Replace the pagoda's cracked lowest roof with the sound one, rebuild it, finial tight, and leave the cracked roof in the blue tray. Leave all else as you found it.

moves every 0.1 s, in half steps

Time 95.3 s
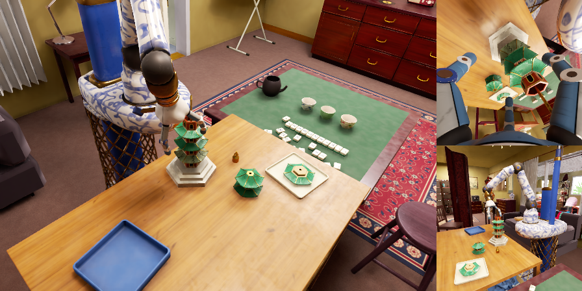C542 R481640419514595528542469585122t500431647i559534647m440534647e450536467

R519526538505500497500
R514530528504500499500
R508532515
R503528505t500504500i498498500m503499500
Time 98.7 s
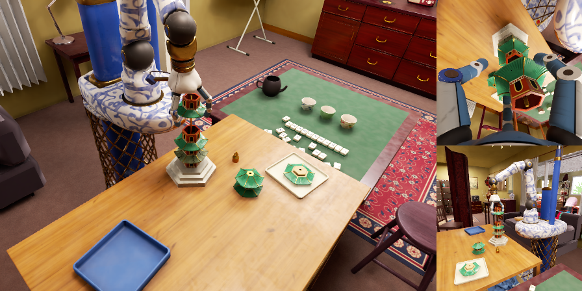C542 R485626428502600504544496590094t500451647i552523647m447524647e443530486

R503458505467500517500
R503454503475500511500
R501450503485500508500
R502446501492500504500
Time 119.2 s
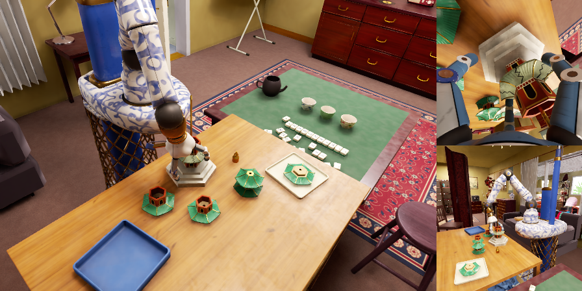C542 R484674425514594531538466586115t500436647i558533646m443533646e449548445

R499498502t500505500i500500501m500500501
Rt500503500i500501501m500501501
Rt500504500
Rt500495500i495498500m505499500
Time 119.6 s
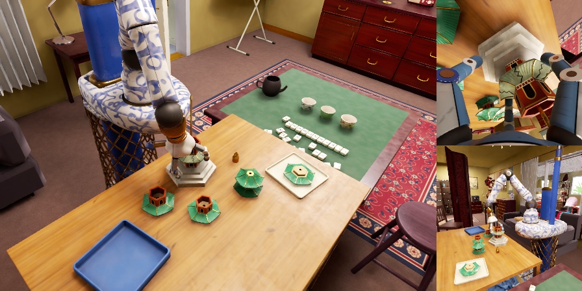C542 R484673425514594531538466586112t500442647i558533647m442533647e449548445

Rt500498501i490495501m510495501
R501498503t500503501i484492501m516492501
R503498505t500508501i482491501m518491501
R503498505t500507500
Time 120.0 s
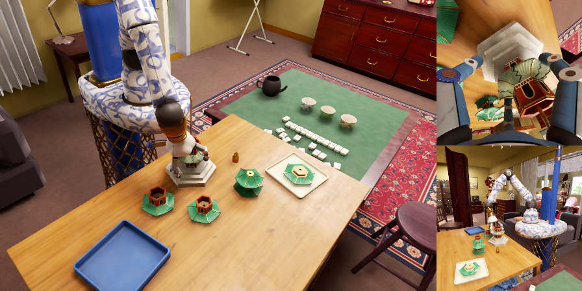C542 R484673425514594531538466586108t500442648i557530647m443530647e449548445

R503498505
R503498505
R503498505
hold
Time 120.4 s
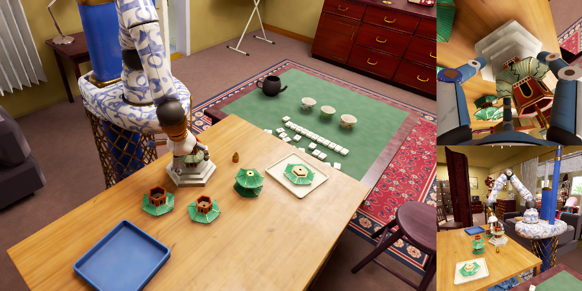C542 R485673426514594531538466586102t500447648i557526647m444526647e449547446

hold
hold
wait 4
R500478500
R500454500
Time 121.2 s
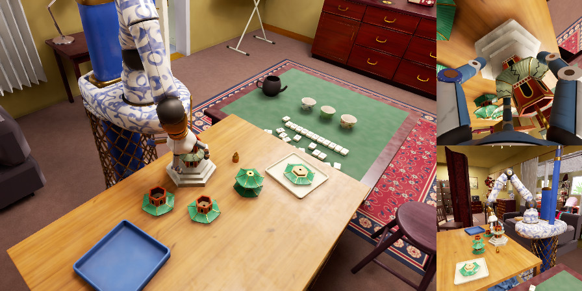C542 R485670426514594530538467586102t500447648i556526647m444526647e449547447

R499438502
R499432502
R500430500
R500428500
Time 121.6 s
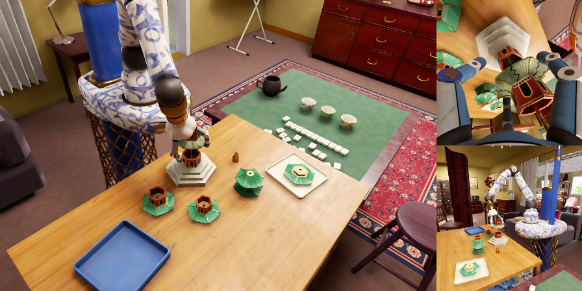C542 R485656427514594530539467586102t500447648i556526647m444526647e446540456

R500428500503498499500
R500430500
R500430500
R500432500499500502500
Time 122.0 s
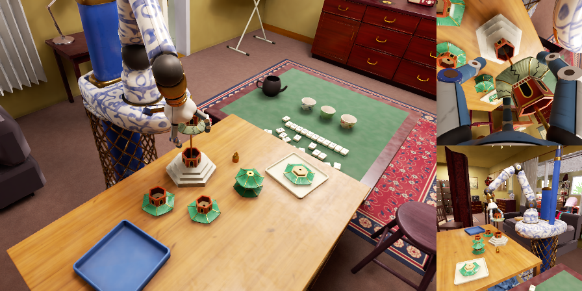C542 R485641427514594531538466586102t500447648i556526647m444526647e444536465

R499436502490500505500
R501444503480500508500
R503450505473500512500
R503452505468500515500
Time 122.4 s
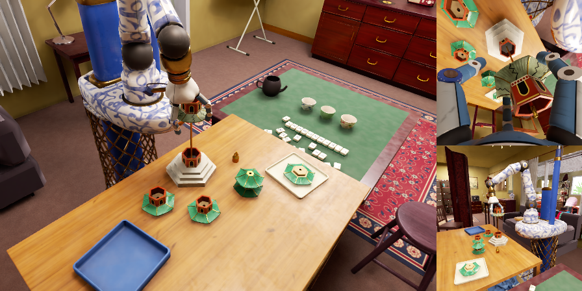C542 R485630427508598516540483590102t500447648i556526647m443525647e443532477

R503452505465500516500
R502450507466500514500
R501450504473500512500
R501450503482500509500
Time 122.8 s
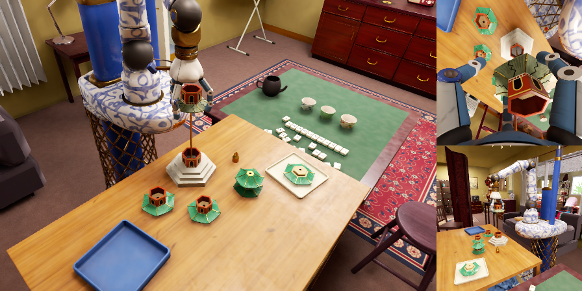C542 R485620427498600494541506591102t500447648i556525647m443525647e441529492

R501448503
R500444500497500501500
R498444499
R499446497
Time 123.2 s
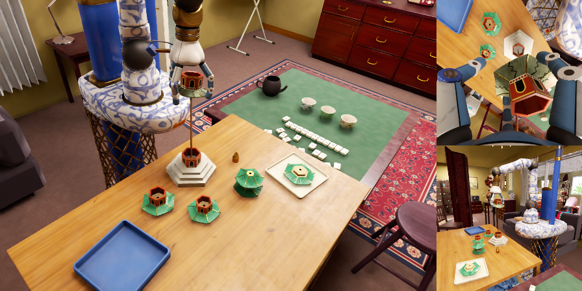C542 R485608427497600491541509591102t500447648i556526647m443526647e439529496

R494450486502502501500
R485456468504506499500
R472474436505514497500
R459492411508520496500
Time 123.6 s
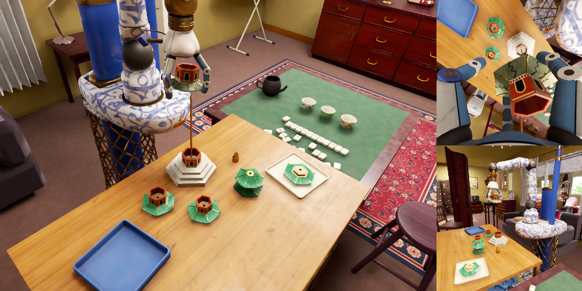C542 R482601421498600494545507589102t500447648i556526647m443526647e440529493

R451502398508522496500
R450504395508522494500
R452510396506524496500
R452520396506524496500
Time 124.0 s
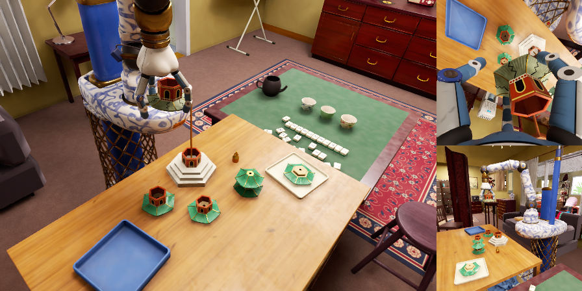C542 R471602397501600501561499579102t500447648i556526647m443526647e442532475

R454538403503524497500
R458556411501524498500
R463570421498526499500
R465580428497526501500
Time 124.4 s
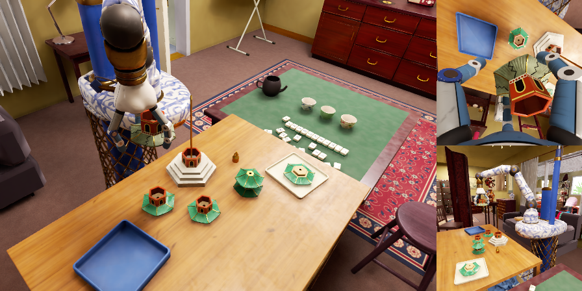C542 R462615378502600502574497567102t500447648i556526647m443526647e443539457

R467584433497524501500
R469588433497524501500
R470588431496524501500
R469586433496524501500
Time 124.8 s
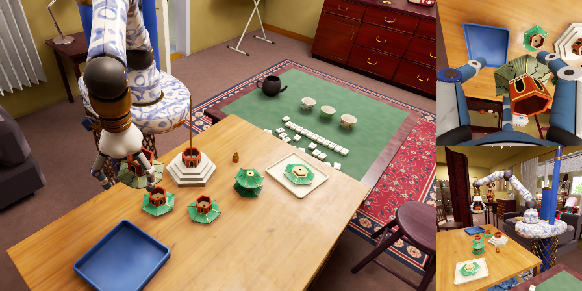C542 R455633364502600501584498554102t500447648i556526647m443526647e442549443

R469586433497524501500
R469588433497524501500
R469586433497522501500
R470582438497522501500
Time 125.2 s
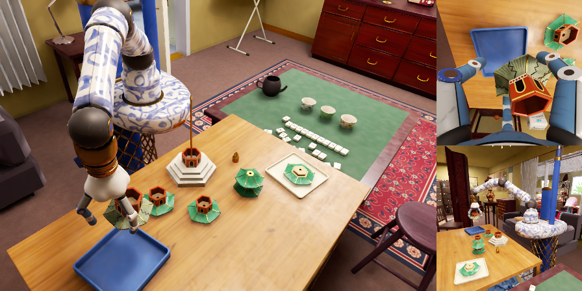C542 R449649352501600501591499541102t500447648i556526647m443526647e442563429

R477566448497518501500
R486546464497512501500
R494524481497508501500
hold
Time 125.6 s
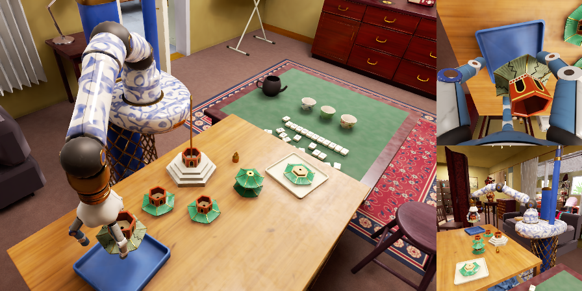C542 R445659344500600500595500531102t500447648i556526647m443526647e441575422

R502498501498500499500
hold
hold
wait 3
R501498498
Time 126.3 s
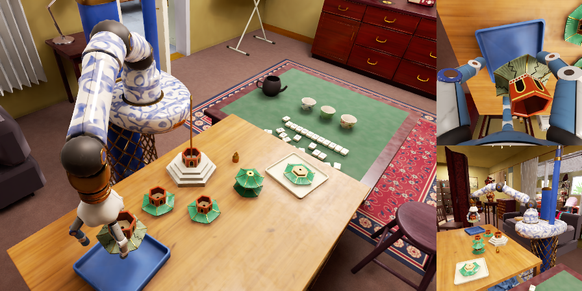C542 R446659344500600500595500531102t500447648i556526647m443526647e441574422

hold
R500498500
hold
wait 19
R499522502
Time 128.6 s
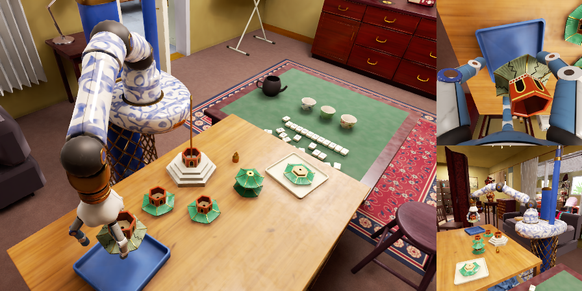C542 R446659344500600500595500531102t500447648i556526647m443526647e441574422

R496550505
R494580506
R493594508
R496588507
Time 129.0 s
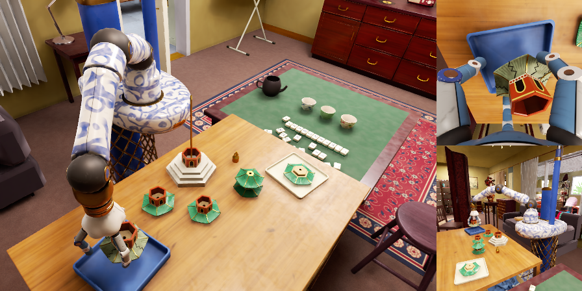C542 R445674345500600500595500531102t500447648i556526647m443526647e441579420

R498570506
R499554504
R499542502
R500528500
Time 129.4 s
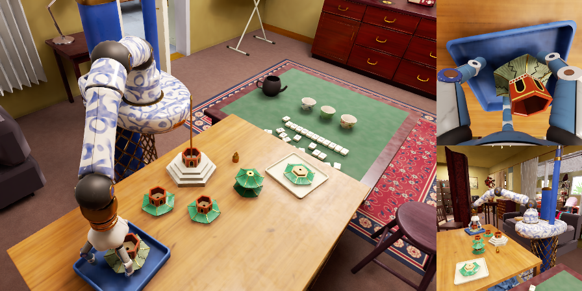C542 R444686345500600500595500531102t500447648i556526647m443526647e441585417

R500516500
hold
hold
hold
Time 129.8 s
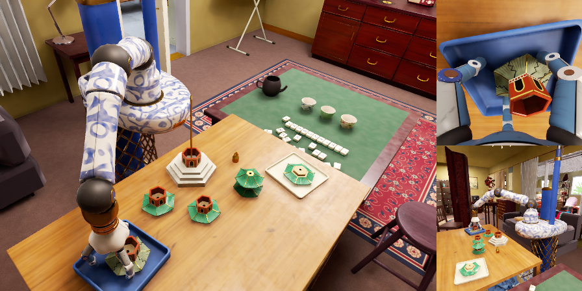C542 R444689345500600500595500531102t500447648i556526647m443526647e441586417

R500500500
hold
hold
hold
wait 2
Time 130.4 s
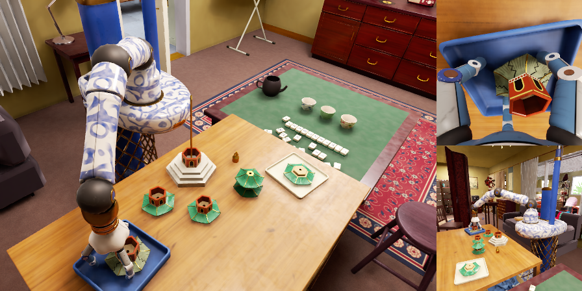C542 R444689345500600500595500531102t500447648i556526647m443526647e441586417

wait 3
R498498499t500498500i487496501m514496501
R494498498t500491500i495501501m505501501
R492500498t500483499i505507500m495507500
R490500497t500482499i508509499m492509499
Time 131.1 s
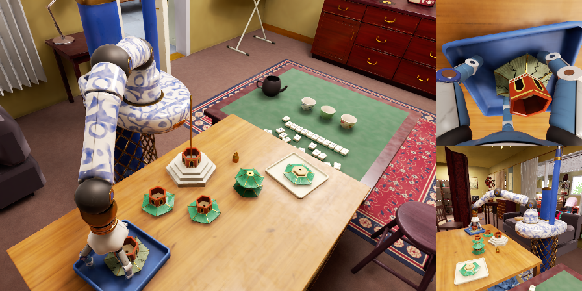C542 R443689345500600500595500531110t500439648i558527647m442527647e440587417

R492500498i508509499m492509499
R496498501i504507499m496507499
R497490501i501504500m499503500
R500482500i499501500m501501500
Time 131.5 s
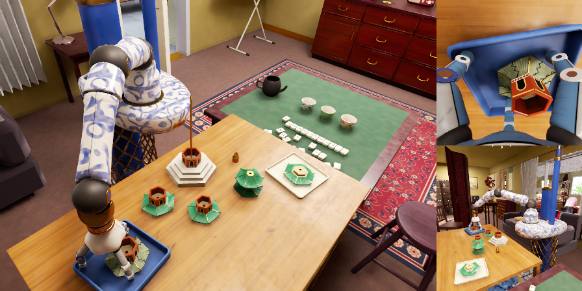C542 R442688345500600500595500531132t500427647i564537647m436537647e440586417

R500472500
R502468501500498500500t500505500i498499500m503499500
R506470502500492500500t500511500i493496500m507496500
R508476502497486501500t500512500i490494500m510494500
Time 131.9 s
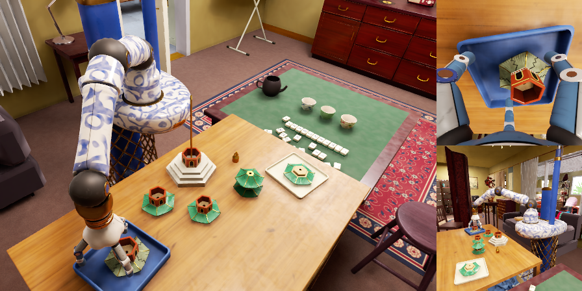C542 R443682345500600499594500534124t500431647i561536647m439535647e440583418

R510480503497482501500i490494500m510494500
R511480506497478501500t500505500i490494500m510494500
R511480504497478501500t500504500i490494500m510494500
R513482506497478501500t500504500i490494500m510494500
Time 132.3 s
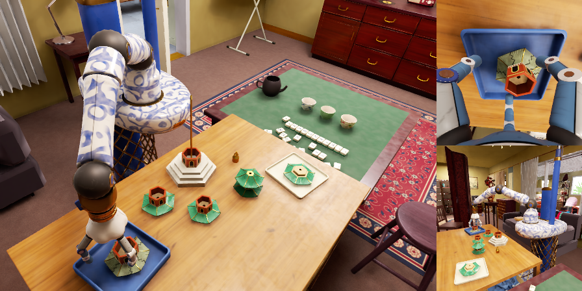C542 R445678346499600497588502547099t500441647i549528647m451528647e440578420

R511482504498478499500t500506500i491495500m504498500
R511482504498478499500t500508500i496498500m504498500
R511482504497478501500t500509500i497498500m504498500
R513482504497478501500t500497500m502499500
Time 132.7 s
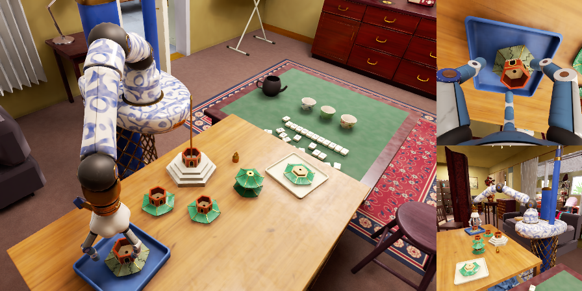C542 R447674346500600495580503560083t500449647i542524647m457525647e440575422

R513482506498478499500t500501500i492496499m508495499
R511480504496480499500t500502500i499500500m501499500
R509482505498482499500
R510486503498484499500t500505500
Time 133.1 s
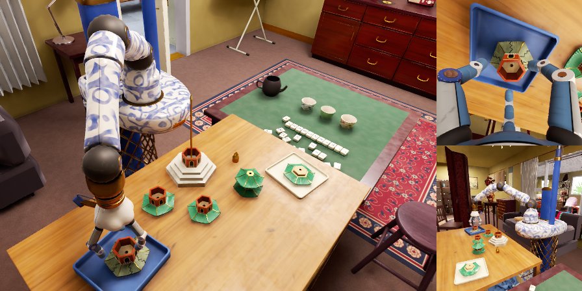C542 R450671347500600493570504571077t500451647i539523646m461522646e440571424

R506492502498490499500t500503500
Ri501500500
hold
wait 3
R498502499
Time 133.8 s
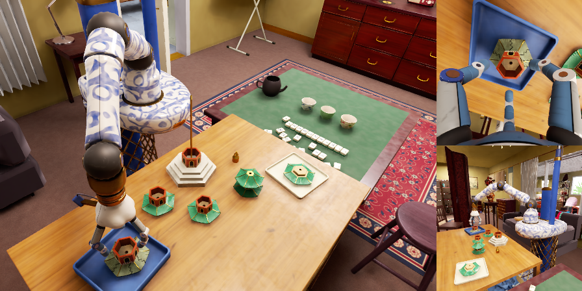C542 R451670348501600492567505574077t500453647i540523647m460523647e439570424

hold
hold
hold
R502512501500502500500
R502526501500504500500
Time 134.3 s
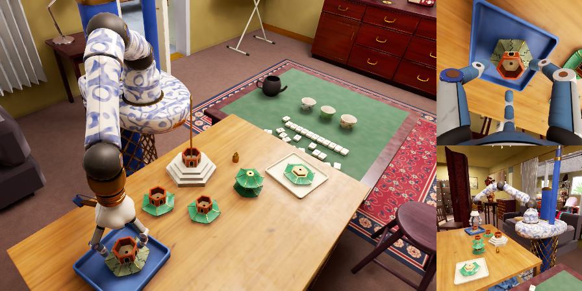C542 R450671348501600492567505574077t500453647i540523647m460523647e439571424

R502532501
R500532500500502500500
R500532500
R500528500
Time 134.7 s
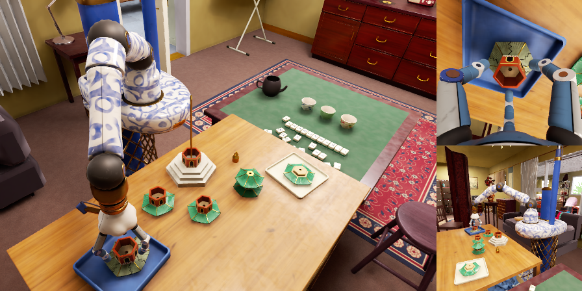C542 R450678348501600493569505573077t500453647i540523647m460523647e440574422

R500516500
hold
hold
Rt500503500i498499500m503499500
Rt500508500i493496500m507496500
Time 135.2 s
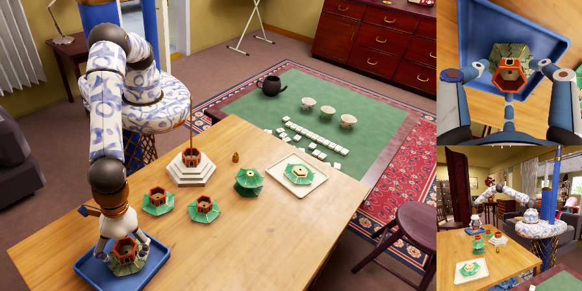C542 R450680348501600493569505573076t500454647i540523647m460523647e440576421

Rt500512500i490494500m510494500
Rt500512500i490494500m510494500
Rt500513500i489494500m511494500
Rt500513500i489494500m511494500
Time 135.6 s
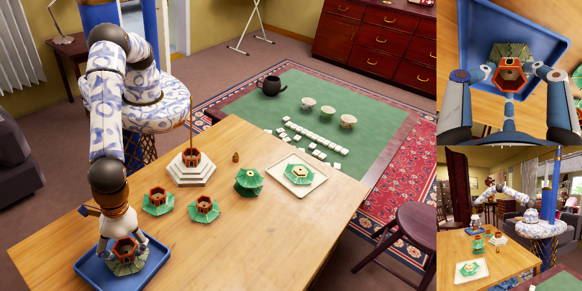C542 R451680348501600493569505573052t500467647i530517647m470517647e440575421

Rt500502499i498499499m502499499
Rt500505497i493495497m508495497
Rt500510495i486491494m514491494
Rt500515495i482490493m518489493
